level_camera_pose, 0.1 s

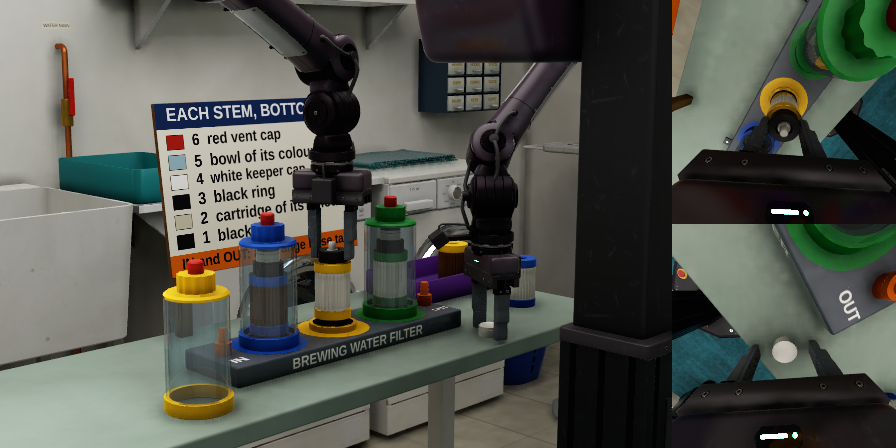R 242 423 1566, 0 100 0, -27 0 96, 70. L -6 288 1505, 0 100 0, 94 0 -34, 42. Base. Camera 1218, 0 16 99, 100 0 0
R561606641500600500473500596070 L498572626500600500594500466042 B500500500

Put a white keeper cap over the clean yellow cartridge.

R561606642500600500473500596030 L498572626500600500594500466070
